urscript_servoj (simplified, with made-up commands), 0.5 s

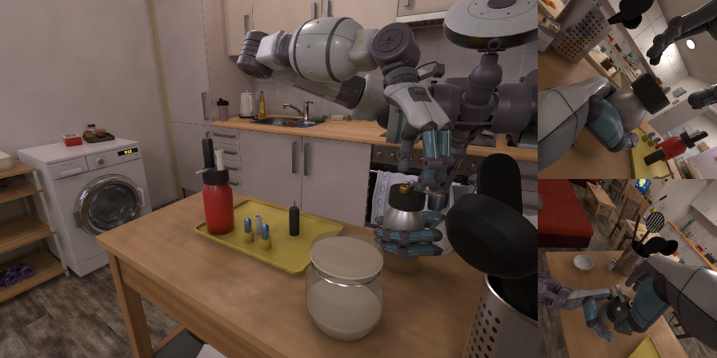R joints -5 115 55 138 87 -61 51, 547 -189 216, 0 -3 -100, 93 38 -1, 78, tips 22 8 153, 30 107 154, 6 107 155. L joints 63 25 -61 128 2 -38 125, 548 -236 82, -2 -100 -8, -100 2 1, 43, tips 22 -22 152, 30 -89 154, 6 -82 153. Torso joints 381. Base. Camera 1152 -271 409, -88 -33 -34, -34 94 -3
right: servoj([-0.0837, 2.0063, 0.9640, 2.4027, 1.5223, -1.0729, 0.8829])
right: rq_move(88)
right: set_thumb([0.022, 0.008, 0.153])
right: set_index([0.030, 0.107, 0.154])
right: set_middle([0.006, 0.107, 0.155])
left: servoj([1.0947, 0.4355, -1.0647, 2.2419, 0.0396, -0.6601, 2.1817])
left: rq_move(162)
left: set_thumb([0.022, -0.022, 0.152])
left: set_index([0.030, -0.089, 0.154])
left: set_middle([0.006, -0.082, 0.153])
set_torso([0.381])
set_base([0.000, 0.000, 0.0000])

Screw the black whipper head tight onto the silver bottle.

right: servoj([-0.2267, 1.9406, 1.0505, 2.2355, 2.0427, -0.9750, -0.2005])
right: set_thumb([0.022, 0.009, 0.153])
right: set_index([0.030, 0.106, 0.154])
left: servoj([1.0836, 0.4332, -1.0613, 2.2350, 0.0265, -0.6442, 2.1824])
left: rq_move(195)
left: set_thumb([0.021, -0.035, 0.151])
left: set_index([0.030, -0.079, 0.152])
set_base([0.000, 0.000, 0.0002])
